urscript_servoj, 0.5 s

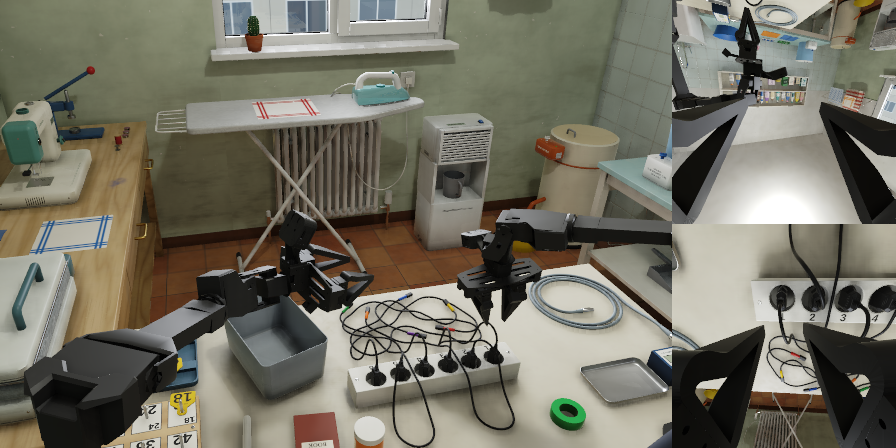R joints 41 14 89 -4 78 44, 387 -205 135, 4 -6 -100, 3 100 -6, 35. L joints 34 6 105 102 41 -112, 416 65 282, 25 -96 -14, 97 26 -2, 66. Camera -299 346 789, 83 -28 -48, -32 -95 1
servoj([0.7175, 0.2436, 1.5496, -0.0754, 1.3613, 0.7596]) # right
rq_move(120) # right
servoj([0.6021, 0.1062, 1.8383, 1.7873, 0.7243, -1.9539]) # left
rq_move(0) # left

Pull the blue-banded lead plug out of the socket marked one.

servoj([0.6910, 0.2492, 1.7093, -0.0145, 1.1880, 0.7585]) # right
